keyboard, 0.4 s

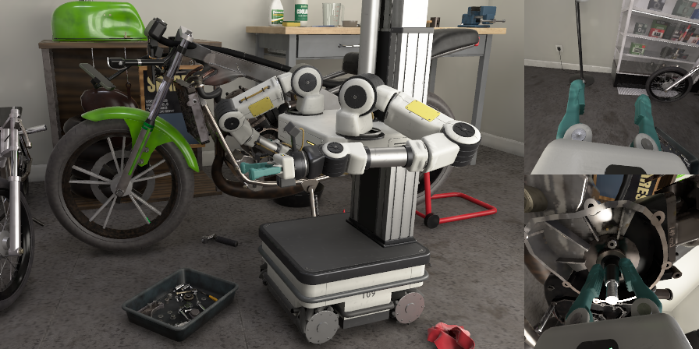R 33 470 1976, -35 0 94, -40 -90 -15, 21. L -25 304 1042, -96 7 -25, -25 12 96, 72. Camera 910, 0 29 96, 100 -1 0

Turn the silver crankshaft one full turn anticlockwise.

R> i3 l9 x21
